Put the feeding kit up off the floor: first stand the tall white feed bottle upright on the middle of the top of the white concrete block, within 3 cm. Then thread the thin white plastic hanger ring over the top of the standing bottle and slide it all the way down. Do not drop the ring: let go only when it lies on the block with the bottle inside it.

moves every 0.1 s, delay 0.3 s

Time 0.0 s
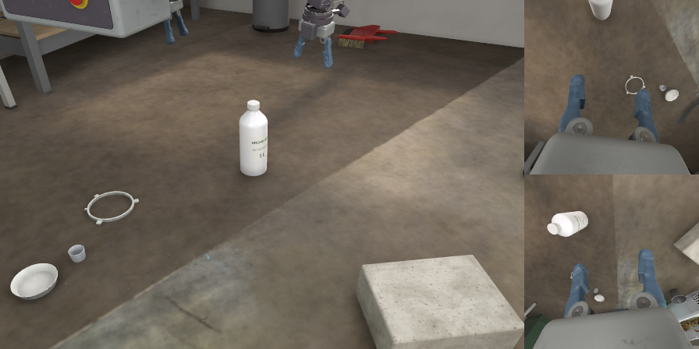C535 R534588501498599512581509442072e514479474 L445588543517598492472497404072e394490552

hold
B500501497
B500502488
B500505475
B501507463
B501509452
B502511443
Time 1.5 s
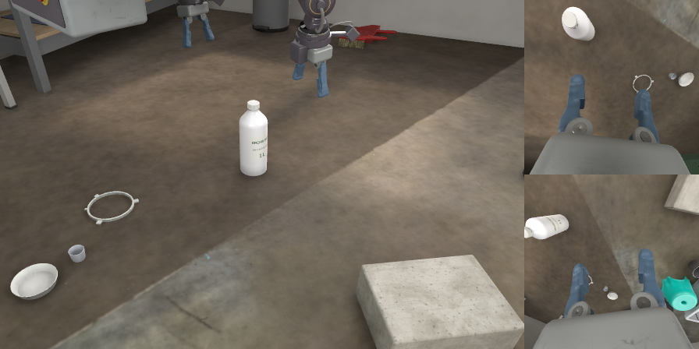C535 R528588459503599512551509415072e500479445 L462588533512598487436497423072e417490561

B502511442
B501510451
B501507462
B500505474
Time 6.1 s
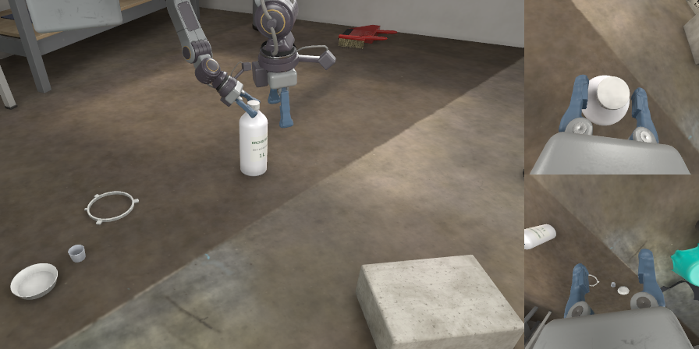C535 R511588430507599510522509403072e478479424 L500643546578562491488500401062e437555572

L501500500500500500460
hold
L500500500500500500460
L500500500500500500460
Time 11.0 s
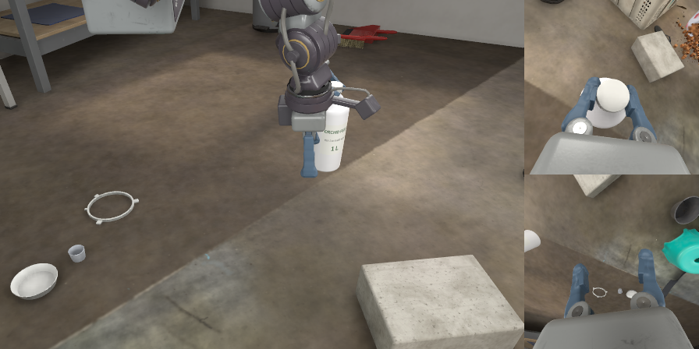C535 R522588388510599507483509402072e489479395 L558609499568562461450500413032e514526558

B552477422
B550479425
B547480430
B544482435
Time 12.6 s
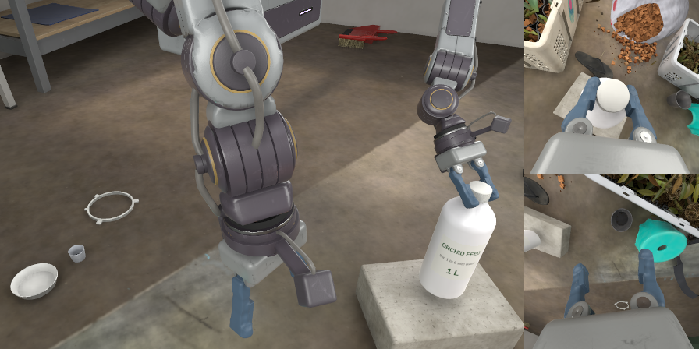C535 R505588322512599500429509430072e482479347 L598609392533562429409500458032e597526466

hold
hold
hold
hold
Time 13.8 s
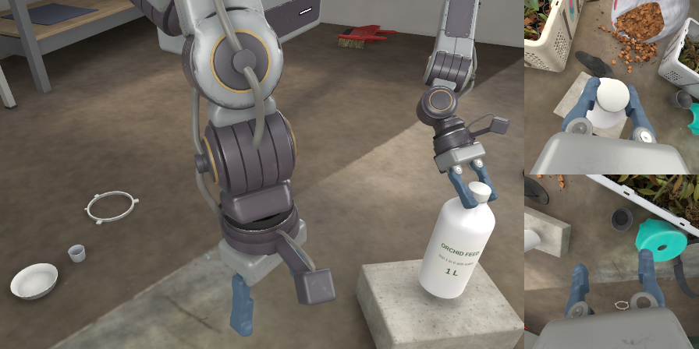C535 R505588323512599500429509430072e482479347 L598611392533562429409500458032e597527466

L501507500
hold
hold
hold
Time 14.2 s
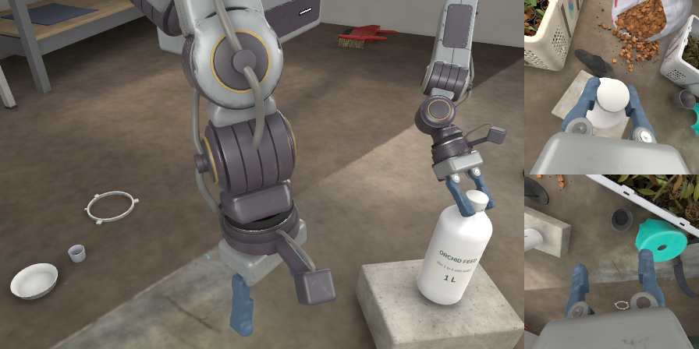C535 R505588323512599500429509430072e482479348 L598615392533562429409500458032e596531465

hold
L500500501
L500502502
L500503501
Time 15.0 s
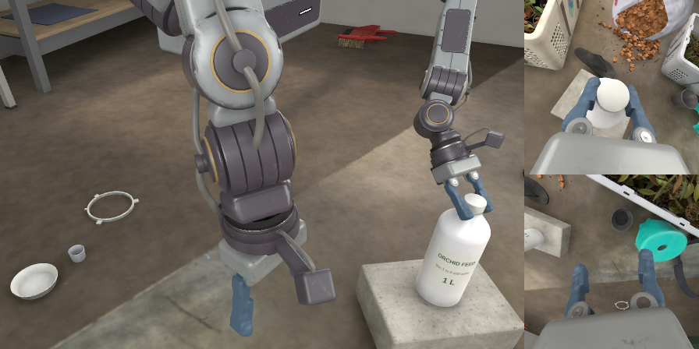C535 R505588323512599500429509430072e482479347 L598617392533562429409500458032e596533464

hold
hold
hold
hold
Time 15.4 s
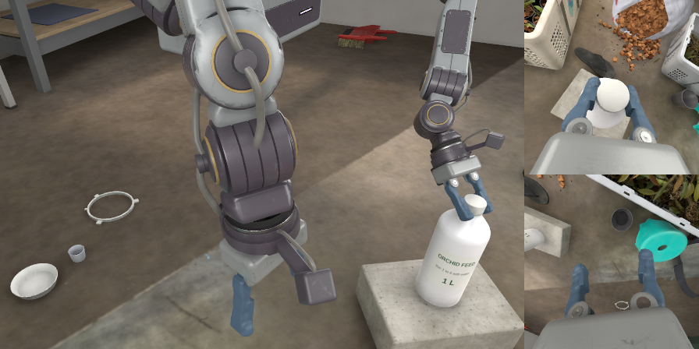C535 R505588323512599500429509430072e482479347 L599617392532562429409500458032e596533464

hold
L501500500500500500520
hold
hold
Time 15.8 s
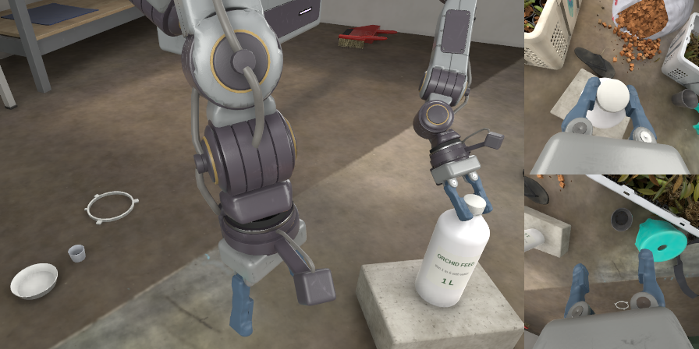C535 R505588323512599500429509430072e482479348 L598617392533562429409500458032e596533464

hold
hold
hold
L500500501500500500520
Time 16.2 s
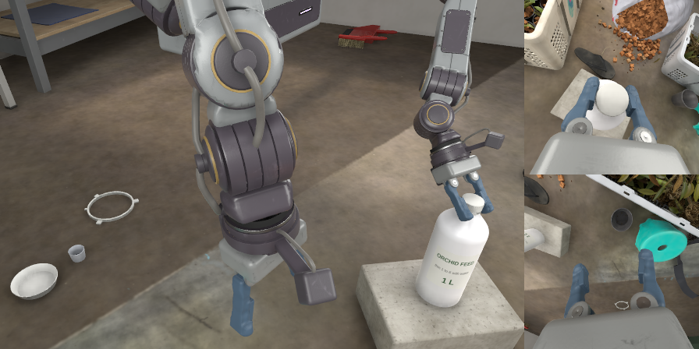C535 R505588323512599500429509430072e482479347 L599617392533562429409500458038e596533464

L499496502
L497491505
L493482510
L489474516
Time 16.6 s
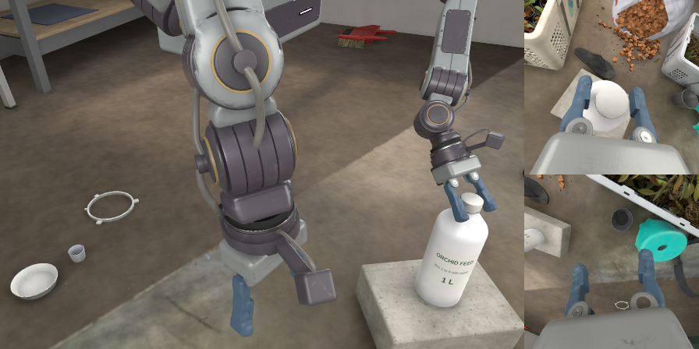C535 R505588323512599500429509430072e482479347 L599617392533562429409500458056e596533464

L485463522
L482456526
L482456525
L484462522
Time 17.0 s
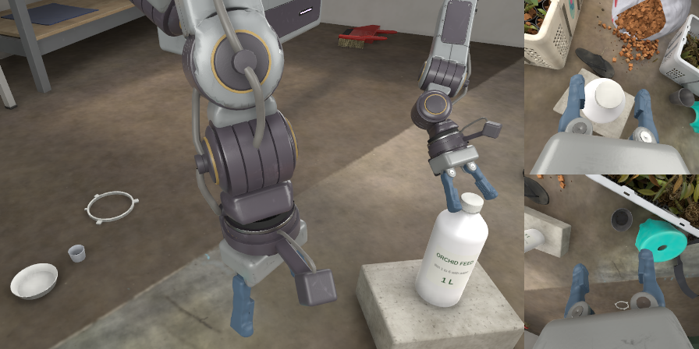C535 R505588322512599500429509430072e482479347 L597612395533562429409500458072e598528467

L488472516
L492481510
L496490505
hold
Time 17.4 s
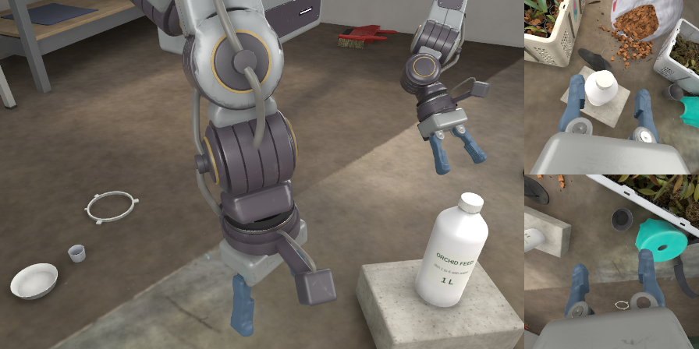C535 R505588323512599500429509430072e482479347 L591598404533562429409500458072e599517476

hold
hold
hold
hold
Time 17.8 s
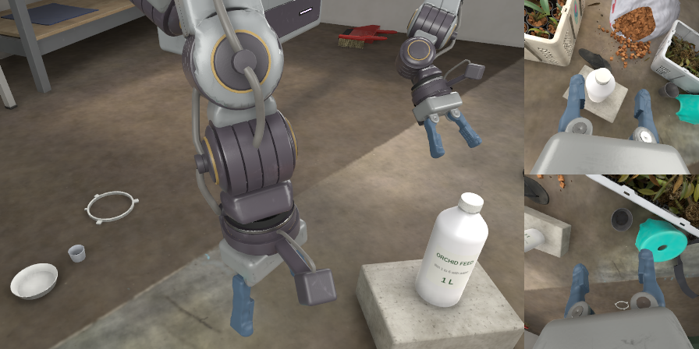C535 R505588323512599500429509430072e482479347 L589593406533562429409500458072e599513480

hold
L499499500
hold
hold
L500500500
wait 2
B498501497
B493504490
B486508479
B478512467
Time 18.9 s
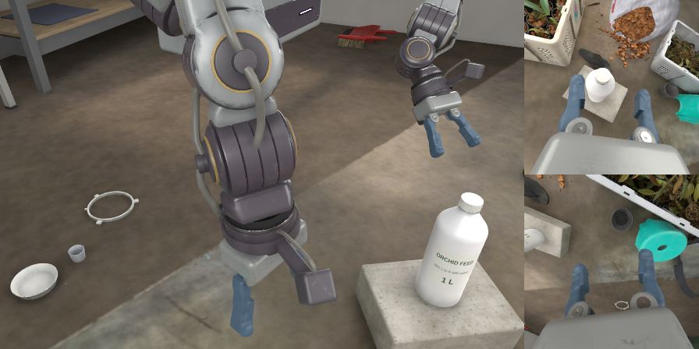C535 R505588323512599500429509430072e482479347 L589593406533562429409500458072e599513480

B471516456
B465520447
B460523439
L500500502 B455526432
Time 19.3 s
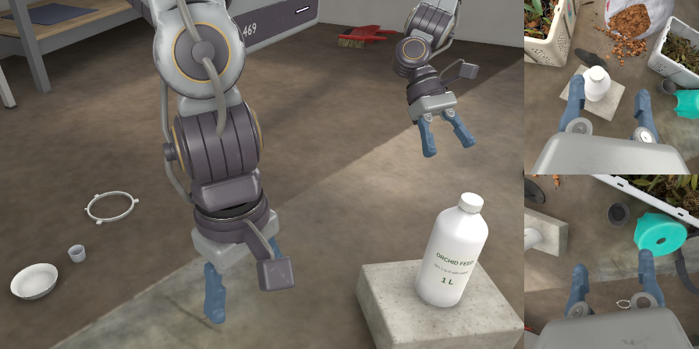C535 R496587327512599499425509435072e473479354 L584593406528562427407500464072e598513479

B452529427
B450531423
B449531421
B449531421
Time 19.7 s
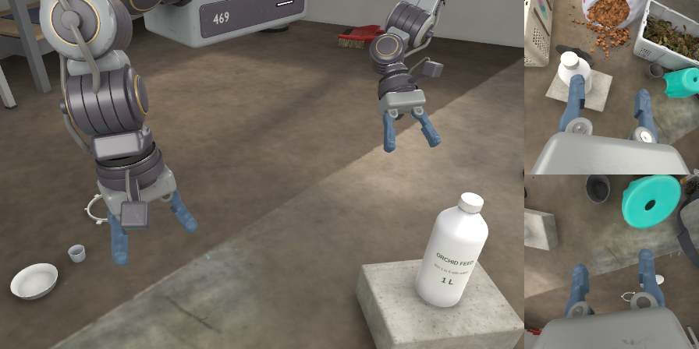C535 R466588347512599497414509449072e449479377 L567593409515562423402500481072e594513478

B450531422
B452530425
B455527430
B458525436
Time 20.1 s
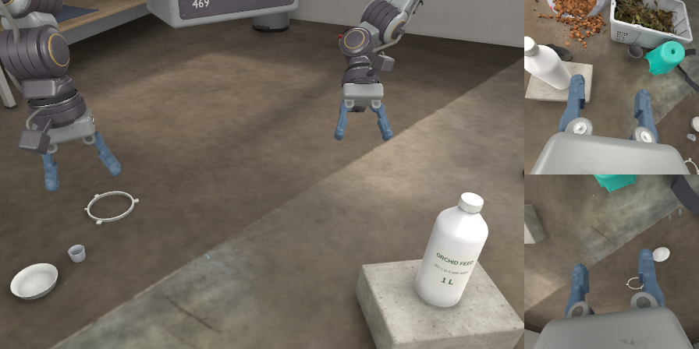C535 R434588381511599494405509470072e425479414 L547593418497562422400500504072e590513478

B463522444
B469518453
B476513463
B483509473
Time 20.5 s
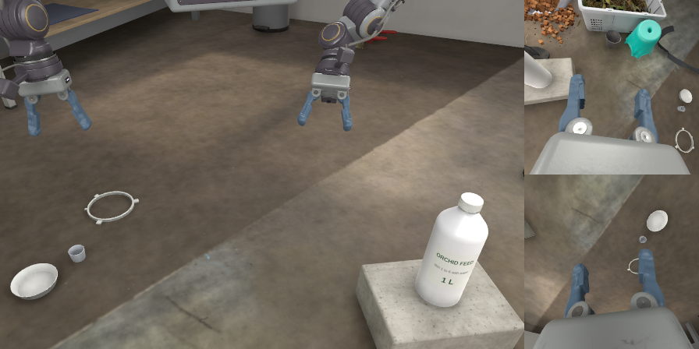C535 R413588417510599492401509491072e411479451 L531593429480562424403500525072e585513479

B490505484
hold
hold
hold
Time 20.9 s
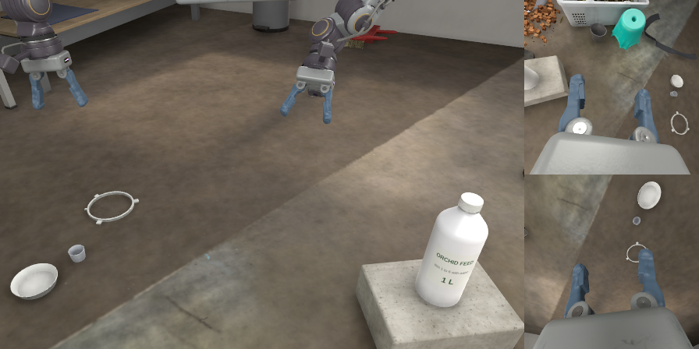C535 R405588439508599491400509503072e407479472 L523593437471562427407500537072e583513479

hold
hold
hold
R500503500 L500503500
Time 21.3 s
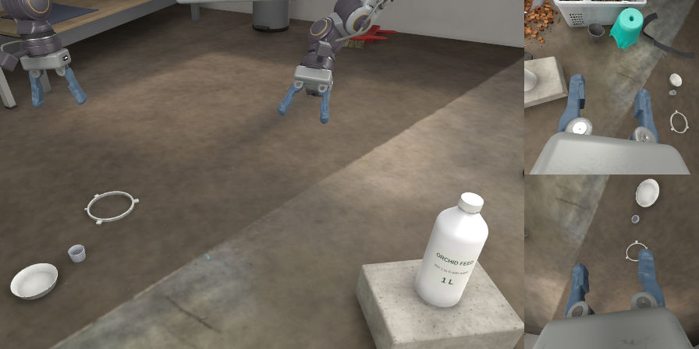C535 R404588439508599491400509504072e406479474 L523593436471562427407500538072e583513479

R500507499e500507500 L500507499e500507500
R500510499e500511501 L500510500e500510500
R500508500 L500508500
L500504501
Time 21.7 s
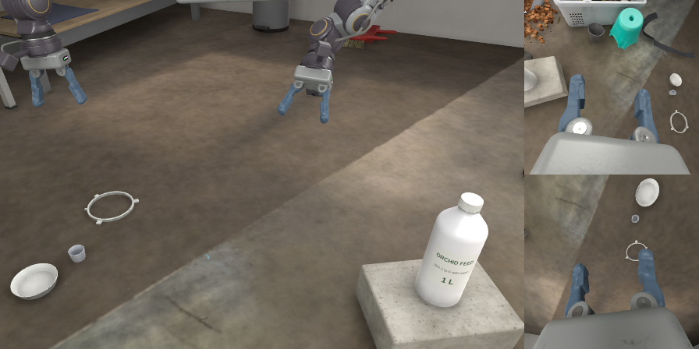C535 R404588440508599491400509504072e406479474 L522593437471562427407500538072e583513479

L500501500
hold
hold
hold
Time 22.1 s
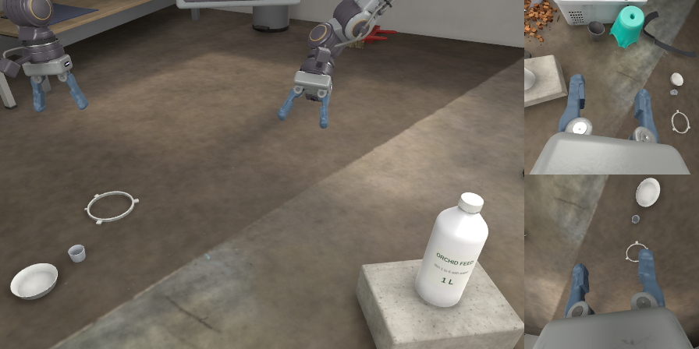C535 R404591440508599491400509504072e406482474 L523596437471562427407500538072e583516479

hold
R500504503500498501460
R501509507500495502460
R502517513500489505460
R503526520499483507460
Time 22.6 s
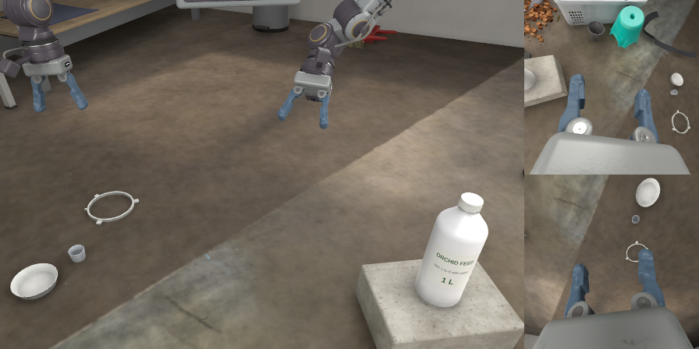C535 R404591440508599491400509504072e406482474 L523596437471562427407500538072e583516479

R503537528499476510462
R504545534499471513500
R504550538499467515500
R505552540500466516500
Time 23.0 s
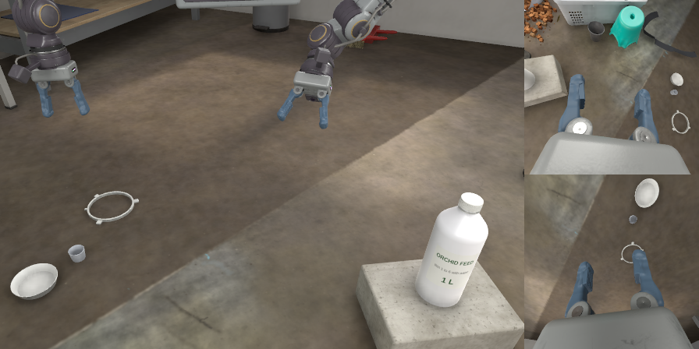C535 R404596443504600491400504493053e407484471 L522596437471562427407500538072e583516479

R505553541501465516500
R504554541503465516500
R504554541504465516500
R505554542505465516500
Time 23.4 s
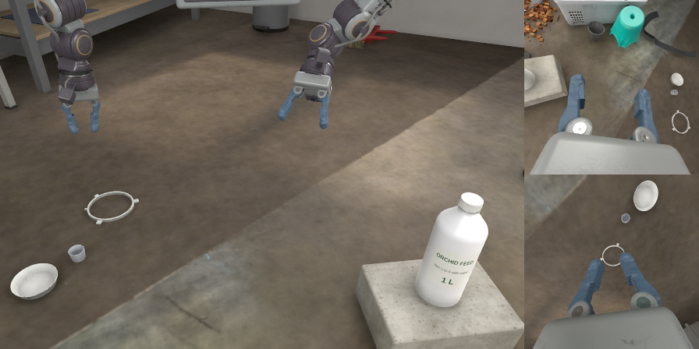C535 R406612455491599490410488458023e410497459 L522596437471562427407500538072e583516479

R506554542507466517500e554590490
R507555543508466517500e557593504
R507555543509467517500e555591519
R507555543510467517500e548586533
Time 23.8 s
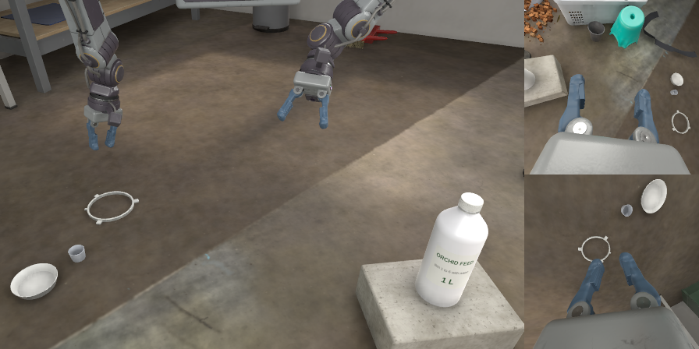C535 R407631469477596487439475425023e420523448 L522596436471562427407500537072e583516479

R505554542511468517500e541578544
R504552541512469518500
R504549537512472516500
R503545531510476515500
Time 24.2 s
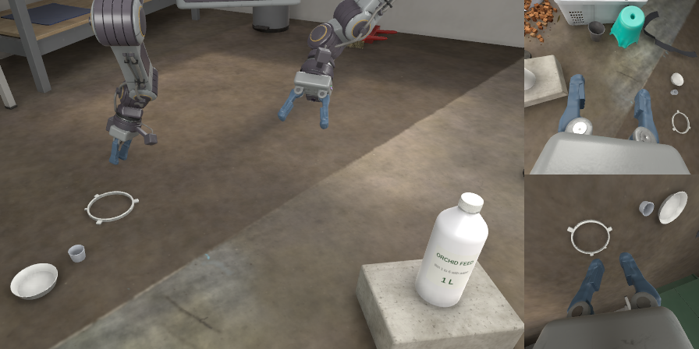C535 R409650483464592485480476405023e439554452 L523596436471562427407500538072e583516479

R501539523508482511500
R499535516506487509500
R498533511504490506500
R497533508503492505500
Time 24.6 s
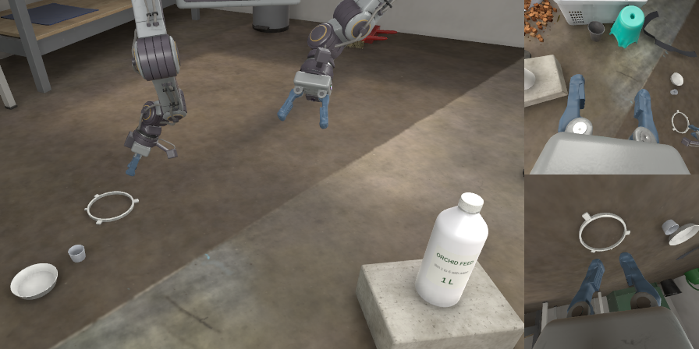C535 R411668497452586483517490402023e448576470 L523596437471562428407500538072e583516479

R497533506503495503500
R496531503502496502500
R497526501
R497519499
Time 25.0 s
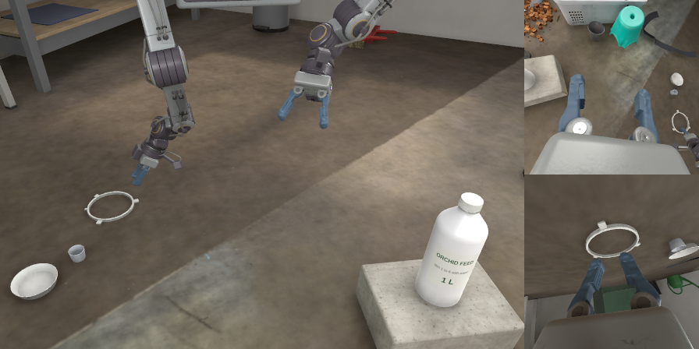C535 R410680501447582481531498405023e449585484 L522596436471562428407500538072e583516479

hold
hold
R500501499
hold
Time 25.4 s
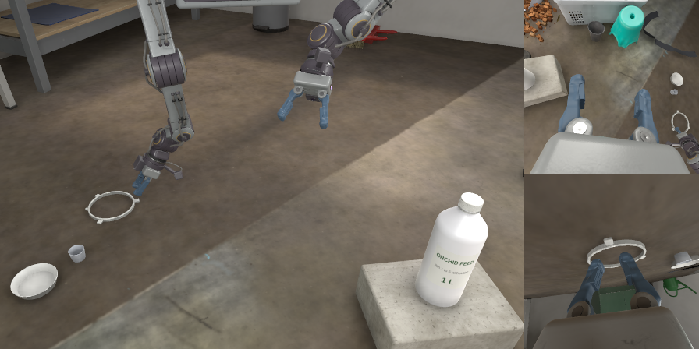C535 R409690502446582480534500406023e446590495 L522596437471562428407500538072e583516479

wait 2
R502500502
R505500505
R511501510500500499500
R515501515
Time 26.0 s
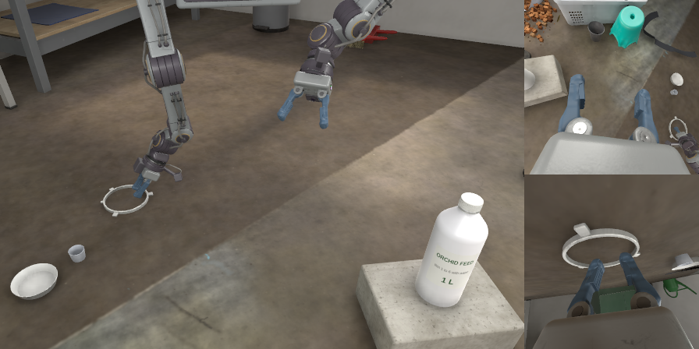C535 R409691502446582480534500406023e445590496 L522596437471562427407500538072e583516479

R518501518501500499500
R518501518501501499500
R514501515
R510500510
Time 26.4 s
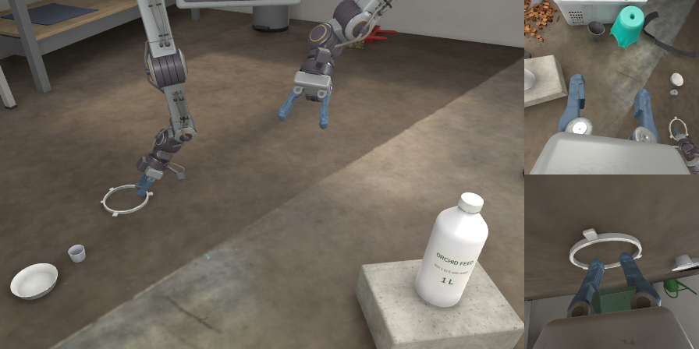C535 R412691505447582480534500406023e446590498 L522596436471562427407500538072e583516479

R505500505
R502500502
hold
hold
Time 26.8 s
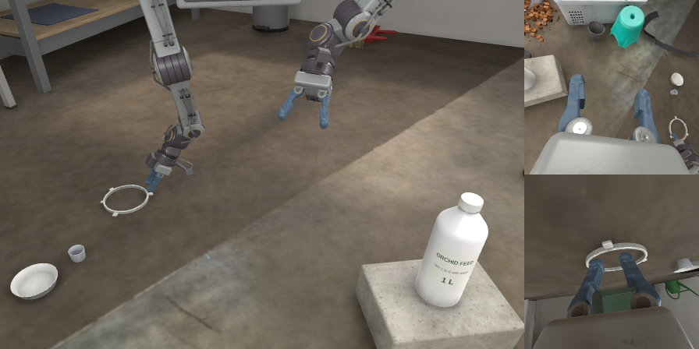C535 R417691510447583481534500406023e448591501 L523596437471562427407500538072e583516479

R500501500
R500503500
R499505500
R499506500
R499506500
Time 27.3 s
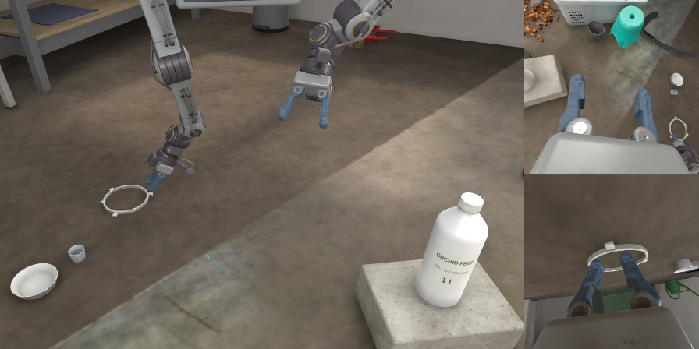C535 R418692511447583481534500406023e449591502 L523596437471562427407500538072e583516479

R500505500
R500506500
R500506500
R502507501500500499500
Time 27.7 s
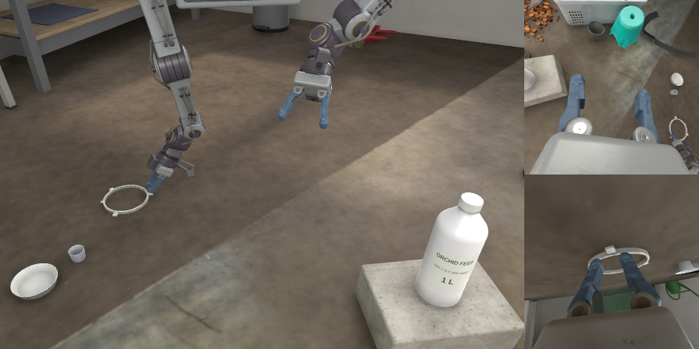C535 R417694511447583482534500406023e447591506 L522596437471562427407500538072e583516479

R503507501e492502524
R500506501500499499500e492501521
R497505500e494501510
R496504498e495501500
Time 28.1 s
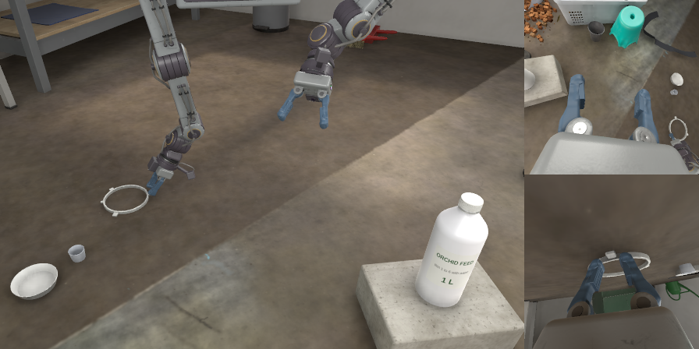C535 R418696511447583482534500406023e446592511 L523596437471562428407500538072e583516479

Re496501494
R499503498
R501503499
R501504500
